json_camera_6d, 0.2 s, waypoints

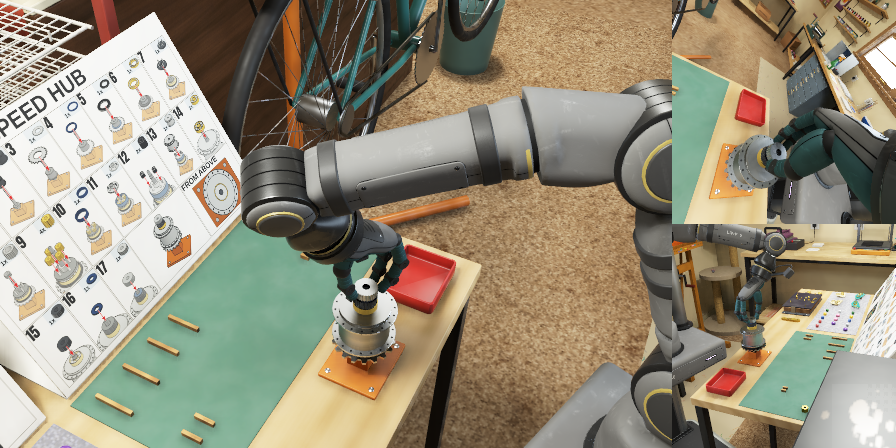R 32 67 793, -2 73 68, 86 -33 38, 22, tips 12 22 105, 20 56 106, 5 57 105. Camera 722, 1 -74 -68
{"arm": {"position": [0.032, 0.067, 0.793], "rotation": [-0.507, -0.591, 0.627, 0.862, -0.333, 0.384], "gripper": 0.022, "thumb": [0.012, 0.022, 0.105], "index": [0.020, 0.056, 0.106], "middle": [0.005, 0.057, 0.105]}}

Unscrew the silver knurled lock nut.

{"arm": {"position": [0.033, 0.069, 0.794], "rotation": [-0.353, -0.636, 0.686, 0.935, -0.238, 0.262], "gripper": 0.006, "thumb": [0.013, 0.025, 0.104], "index": [0.020, 0.053, 0.106], "middle": [0.005, 0.054, 0.105]}}
